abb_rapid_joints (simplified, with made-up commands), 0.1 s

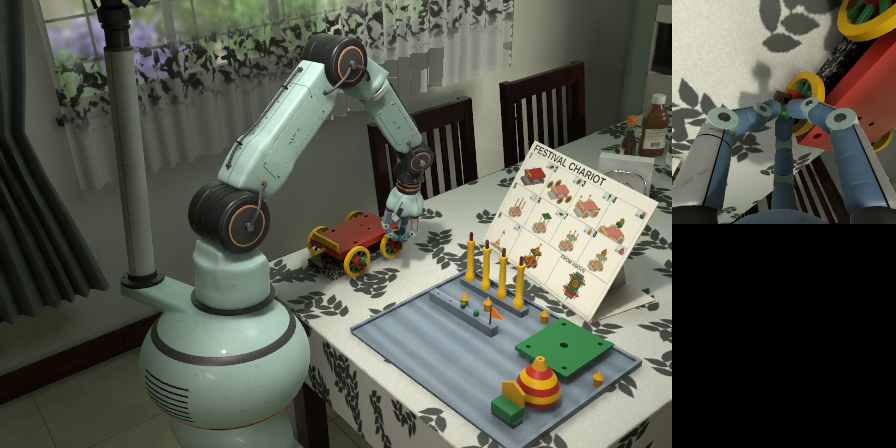R joints 13 39 100 26 35 -109, 502 -63 82, 7 21 -97, 26 94 23, 7, tips 0 -12 146, 10 5 146, -10 6 146. Torso joints 286. Base. Camera -853 -871 961, 71 53 -47, 57 -82 -6
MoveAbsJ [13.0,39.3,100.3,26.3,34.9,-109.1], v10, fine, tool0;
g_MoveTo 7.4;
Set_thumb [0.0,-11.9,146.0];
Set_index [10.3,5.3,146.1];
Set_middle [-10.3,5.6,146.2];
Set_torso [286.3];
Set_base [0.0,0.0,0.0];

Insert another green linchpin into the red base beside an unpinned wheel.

MoveAbsJ [12.9,40.0,100.1,26.6,34.3,-109.4], v40, fine, tool0;
g_MoveTo 0.0;
Set_thumb [0.0,-7.8,144.4];
Set_index [3.8,2.1,142.6];
Set_middle [-4.1,1.7,142.6];
